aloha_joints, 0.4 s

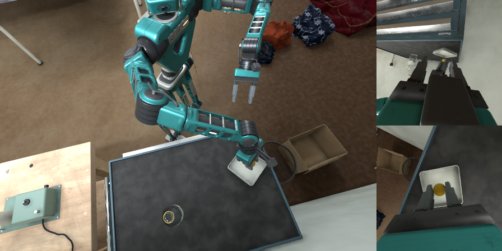R joints -63 142 46 75 -75 54 39, 616 -313 71, 36 -5 -93, -15 -99 0, 30. L joints 87 22 -84 103 -105 49 18, 467 -106 123, 29 -68 -67, 92 39 0, 56. Torso joints 238. Camera 517 -549 781, -26 32 -91, 85 52 -6
[1.526, 0.388, -1.469, 1.797, -1.831, 0.851, 0.315, 0.60, -1.092, 2.478, 0.795, 1.317, -1.314, 0.950, 0.686, 0.32, 0.238]

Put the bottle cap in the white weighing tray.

[1.526, 0.387, -1.469, 1.796, -1.830, 0.850, 0.315, 0.60, -1.109, 2.475, 0.783, 1.326, -1.326, 0.922, 0.698, 0.26, 0.238]
